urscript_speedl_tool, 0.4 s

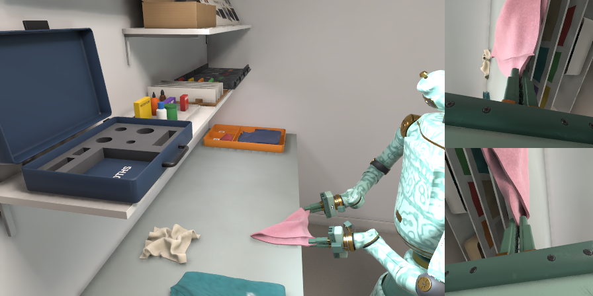R 387 799 1199, -95 30 3, -30 -95 2, 5. L 350 802 975, -88 32 35, 30 95 -12, 3. Base. Camera 1606, 0 38 92, 100 0 0

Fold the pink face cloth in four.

speedl(in_tool([0.000, 0.031, -0.010, 0.11, 0.01, 0.04]), a=5) # right
rq_move(247) # right
speedl(in_tool([-0.002, -0.030, -0.006, -0.12, -0.01, -0.05]), a=5) # left
rq_move(247) # left
set_base([0.000, 0.000, 0.000])
